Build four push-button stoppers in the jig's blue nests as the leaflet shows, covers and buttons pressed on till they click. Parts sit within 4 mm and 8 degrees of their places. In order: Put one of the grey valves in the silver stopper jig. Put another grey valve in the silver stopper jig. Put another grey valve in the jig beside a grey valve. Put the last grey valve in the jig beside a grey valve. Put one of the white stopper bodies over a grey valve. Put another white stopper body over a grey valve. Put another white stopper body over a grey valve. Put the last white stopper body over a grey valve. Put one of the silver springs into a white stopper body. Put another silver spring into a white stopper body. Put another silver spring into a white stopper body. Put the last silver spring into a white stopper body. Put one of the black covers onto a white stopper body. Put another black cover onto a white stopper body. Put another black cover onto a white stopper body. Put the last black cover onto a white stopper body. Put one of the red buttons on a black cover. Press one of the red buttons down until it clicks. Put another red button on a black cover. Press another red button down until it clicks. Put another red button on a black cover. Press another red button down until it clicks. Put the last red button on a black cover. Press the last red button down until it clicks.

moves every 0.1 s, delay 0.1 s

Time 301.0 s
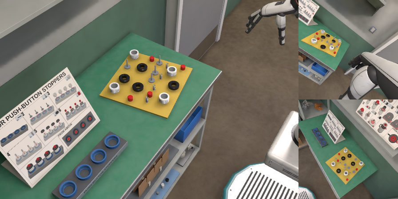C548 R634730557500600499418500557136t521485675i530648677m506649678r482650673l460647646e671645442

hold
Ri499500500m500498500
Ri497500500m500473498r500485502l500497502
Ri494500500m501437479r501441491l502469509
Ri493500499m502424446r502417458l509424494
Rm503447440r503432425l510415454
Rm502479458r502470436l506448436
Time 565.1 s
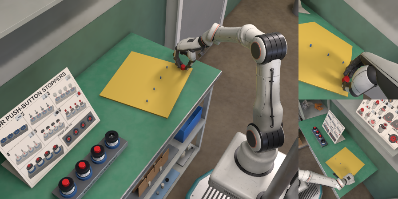C548 R545794575497600502416496554020t522544677i533585679m509587678r486557593l470555585e605682473

Rt500503499i500497499m500499499
Rt501508498i500496499m500498498r500501498l500501498
Rm500499498r500500496l501501496
R501498499i499496499r500500496
R500497499m500497499r500500496l501501496
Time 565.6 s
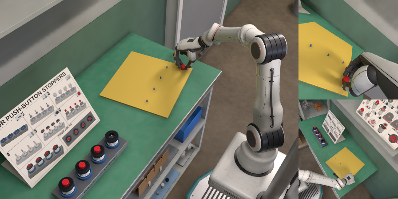C548 R545794575497600502416496554018t521545677i534583678m509585678r486557591l470556583e605682473

R500491499r500501496l501501497
R500483499r500501496l500501497
R498471496r500501496l500501497
R494460490
R487458479t501508498r500501497l500501497
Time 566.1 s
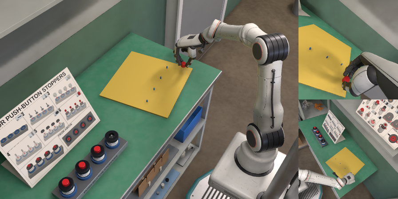C548 R545787574497600502416496554018t521545677i534583678m509585678r486558585l470558577e606680470

R479465468i499495499l500501497
R473475460t502509498m500496499r500501497
R470483456t502510498i499494498r499502498l500500498
R469491454l500500499
R469496455r499502499
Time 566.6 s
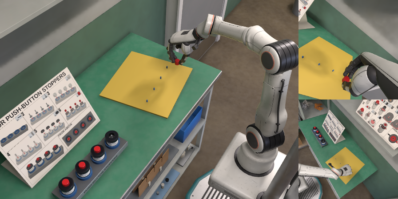C548 R533770557497600502416496555017t522545677i534583679m509585678r486559581l469559573e609675453

R469498454
R469499454
R469499454
R469499454
R469499454
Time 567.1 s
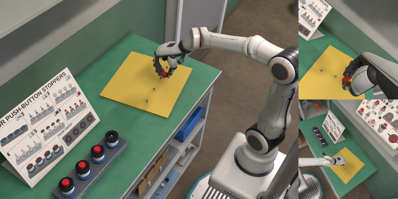C548 R517769532497600503416496555017t522545677i534582679m509585678r485561580l468559573e613674442

R469500454
R469499454499500501500
R469499453
R469499455
R469500455
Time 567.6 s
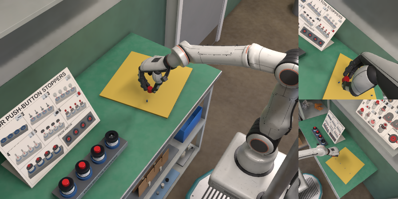C548 R500769506498600503416496555017t522545677i534582679m509585678r485561580l468559573e616674439

R469500454
R469500453
R469499454
R470500455
R470500455499501501500
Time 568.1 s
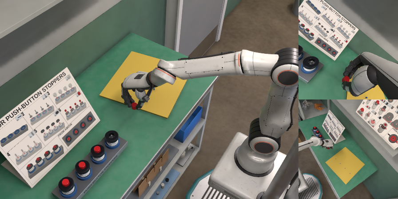C548 R483769481498600503417496555017t522545677i534582679m509585678r485561580l468559573e610674440

R470500455
R470501455
R472502458499499500500
R477504465
R485506477
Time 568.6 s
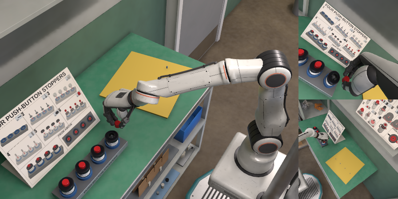C548 R466770456498600503417496556017t522545677i534582679m509585678r485561580l468559573e597676439

R493506488
hold
R501499500
hold
hold
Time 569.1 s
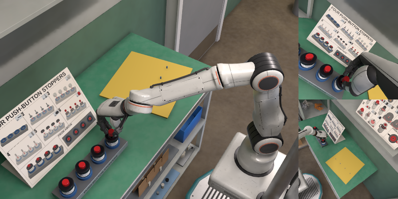C548 R462772449497600503417496556017t522545677i534582679m509585678r485561580l468559573e593677437

hold
hold
R502499502
hold
hold
hold
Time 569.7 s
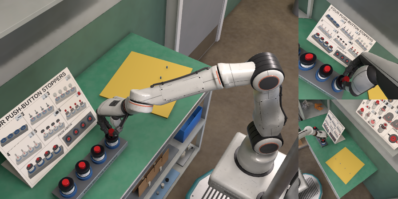C548 R462772449497600502417496555017t522545677i534582679m509585678r485561580l468559573e593677438

R501502500
R500506501
R500509501
R501508501
R502504500
R501501500
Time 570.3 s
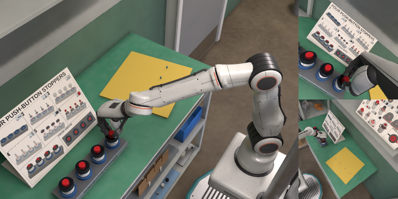C548 R462776449497600502417497555017t522545677i534582679m509585678r485561580l468559573e591677438

Rt503510497i499495498m499496498r500501499
hold
Rt502507498i499496499m500497499
Rt500502500i500498500m500499500r500499500
Rt499499500i499500500m501501500
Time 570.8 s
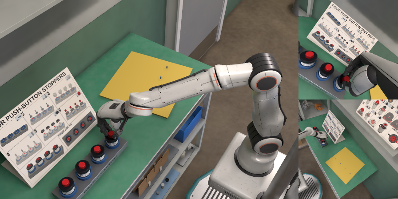C548 R462776449497600502417496555017t523545677i534583678m509585678r485561580l468559573e591677437

Rt499499500i500501500m500502500
Rt499498500i500502500m500502500
Rt500498500i500502500m500503500
Rt500495500i500507500m500505500r500500502l500499502
Rt500497500i500508500r500499502l500500504
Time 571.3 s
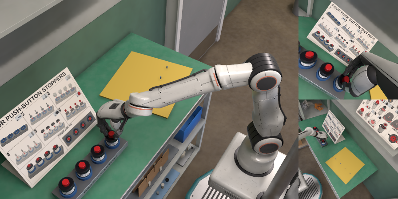C548 R462776449497600502417496555023t522542677i534585679m509588678r486560580l468559573e591677437

Rt499499500i500505500r500498508l501499505
Rr500498505
R502497501t500501500l502497505
R502491501r500500503l501497504
R500486502l501498504
